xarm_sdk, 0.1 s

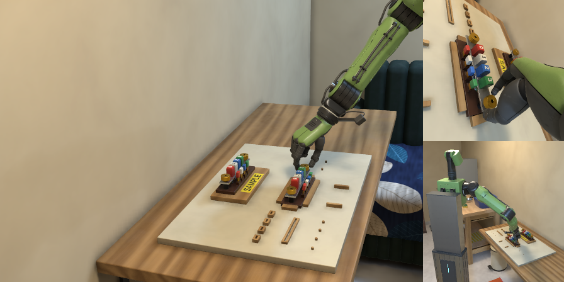R 271 -512 889, 4 -20 -98, 100 0 4, 18, tips 15 24 125, 15 70 125, 6 44 72, -10 40 65. Base. Camera 1132 647 1491, -42 -84 -34, -89 46 -5
arm.set_servo_cartesian([270.8, -512.5, 889.1, 177.7, 11.6, 89.6])
arm.set_gripper_position(158)
arm.move_thumb(15.0, 24.1, 124.5)
arm.move_index(15.2, 70.2, 125.4)
arm.move_middle(6.4, 43.6, 71.6)
arm.move_ring(-9.7, 40.4, 65.3)
base.move(0.0, 0.0, 0.0)

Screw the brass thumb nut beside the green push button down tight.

arm.set_servo_cartesian([270.6, -513.1, 888.6, 177.6, 11.2, 89.4])
arm.set_gripper_position(157)
arm.move_thumb(15.1, 24.7, 124.5)
arm.move_index(15.1, 69.9, 125.3)
arm.move_middle(6.4, 43.5, 73.5)
arm.move_ring(-9.7, 40.4, 65.7)
